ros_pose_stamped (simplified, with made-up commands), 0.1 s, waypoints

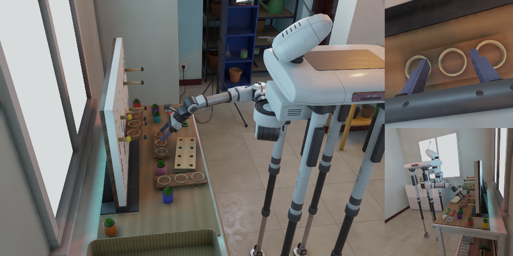R 687 -302 88, 66 1 -75, 1 -100 0, 69. Base. Camera 679 1201 1116, -8 -83 -55, -100 9 0
pose: {position: {x: 0.6871, y: -0.3021, z: 0.0879}, orientation: {x: -0.935, y: -0.006, z: -0.356, w: 0.002}}
gripper: {position: 0.0694}
base: {forward: 0.0000, left: 0.0000, turn_left: 0.000}

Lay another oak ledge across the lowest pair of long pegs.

pose: {position: {x: 0.6881, y: -0.3023, z: 0.0861}, orientation: {x: -0.935, y: -0.005, z: -0.355, w: 0.001}}
gripper: {position: 0.0700}
base: {forward: 0.0003, left: 0.0002, turn_left: 0.000}
